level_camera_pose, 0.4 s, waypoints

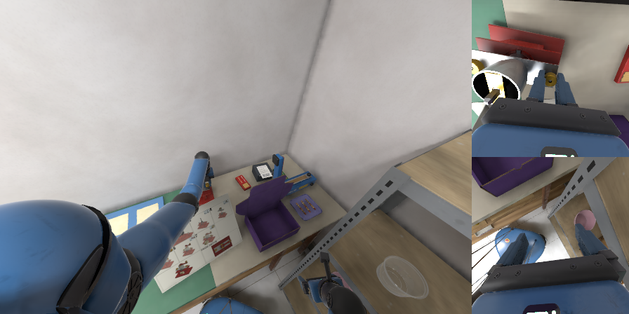R 294 726 124, 13 91 39, 98 -17 8, 94. L -180 793 613, 0 100 -1, 96 0 28, 23. Base. Camera 1764, 0 67 74, 100 0 0
R574681281513591539598483508094 L455698403500600499596500528023 B500500500

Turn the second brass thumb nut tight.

L455698403500600499598500521038
